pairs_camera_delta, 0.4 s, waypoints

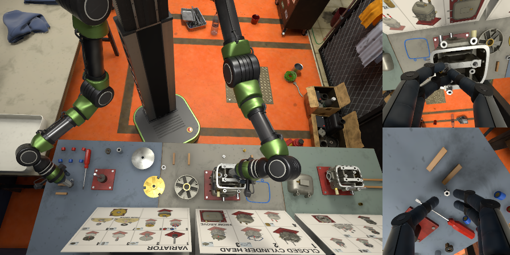R -563 236 997, -4 41 91, -74 -63 25, 25, tips 0 -22 145, 12 20 147, -12 20 147. L 187 191 832, -4 41 91, -97 -23 6, 0, tips 0 10 145, 12 -11 147, -12 3 141. Base. Camera 1080, 4 -41 -91

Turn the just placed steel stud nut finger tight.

R: position x=+0 y=+0 z=+0 rotation rx=-0.1 ry=+0.0 rz=+0.0 grip=+1 thumb thumb_x=+0 thumb_y=+0 thumb_z=+1 index index_x=+0 index_y=+0 index_z=+0 middle middle_x=+0 middle_y=+0 middle_z=+0 | L: position x=+1 y=+0 z=+0 rotation rx=+0.0 ry=+0.0 rz=+0.1 grip=+2 thumb thumb_x=+0 thumb_y=+3 thumb_z=+0 index index_x=+0 index_y=-3 index_z=+0 middle middle_x=+0 middle_y=-4 middle_z=+0 | base forward=+0 left=+0 turn_left=+0.0
